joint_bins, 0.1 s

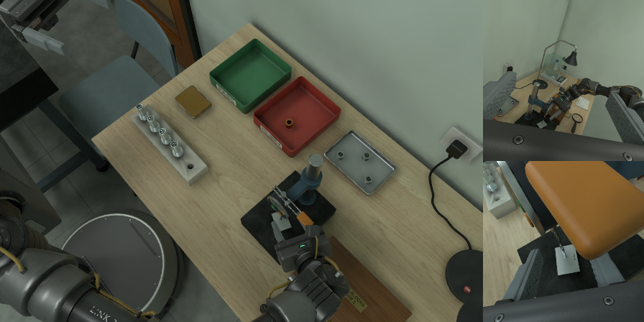R joints 86 76 -105 75 -39 54 -141, 516 -501 125, 32 78 -54, 93 -38 0, 53. L joints 99 15 -45 129 -63 -27 -41, 406 -97 556, 37 -93 -7, -92 -37 9, 110. Torso joints 806. Camera 304 -660 1063, 23 34 -91, 75 -66 -6

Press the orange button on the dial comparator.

128 142 134 144 131 116 139 96 128 128 128 128 128 128 128 255 128
